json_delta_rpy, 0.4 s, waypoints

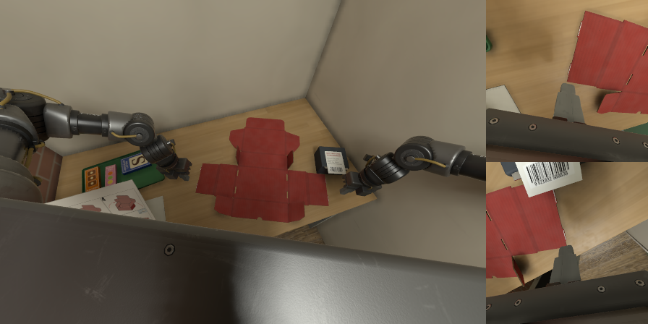R 426 -351 878, 0 17 -99, 4 -99 -17, 0. L 397 285 879, 0 -18 -98, 3 -98 18, 0. Base. Head 8 60. Camera 116 10 1565, 49 7 -87, 14 -99 0

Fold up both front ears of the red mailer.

{"right": {"position": {"x": -62.4, "y": 84.8, "z": 12.8}, "rotation": {"roll": 3.4, "pitch": 0.4, "yaw": -0.1}}, "left": {"position": {"x": -57.8, "y": -83.4, "z": 2.0}, "rotation": {"roll": -3.7, "pitch": -0.1, "yaw": 0.0}}}
